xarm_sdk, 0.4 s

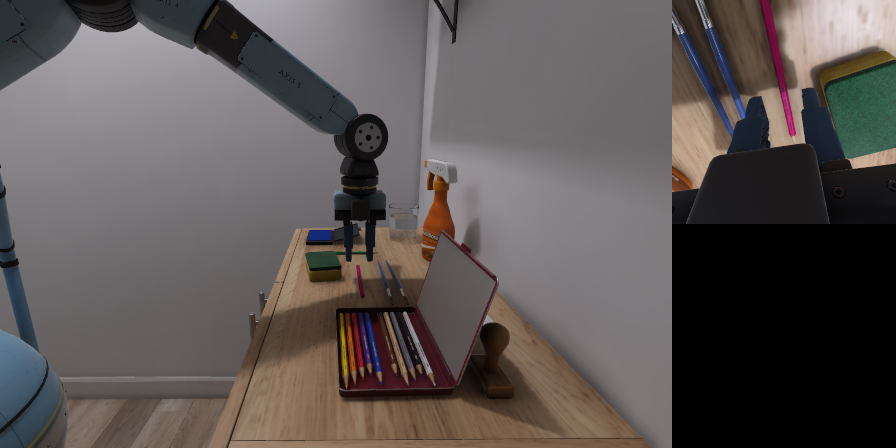R 472 721 54, 0 0 -100, -71 -71 0, 30. Camera 918 214 292, -69 68 -25, 71 71 -1
arm.set_servo_cartesian([472.3, 720.5, 54.1, 179.9, -0.2, -45.0])
arm.set_gripper_position(270)

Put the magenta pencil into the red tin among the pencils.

arm.set_servo_cartesian([475.1, 721.6, 46.4, 180.2, -0.2, -44.8])
